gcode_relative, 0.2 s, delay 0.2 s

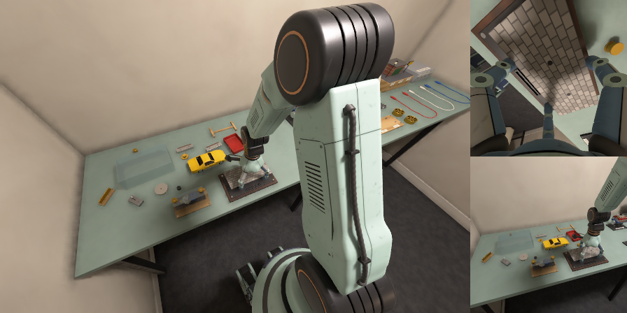R 375 -40 41, 0 -1 -100, 50 -86 1, 116, tips 0 -64 147, 60 35 147, -56 31 147. Base. Camera 41 179 697, 55 -25 -80, -41 -91 0

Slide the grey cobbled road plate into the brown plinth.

G91 G1 X0.0 Y0.0 Z0.0 A0.0 B0.0 C0.0 S101.0
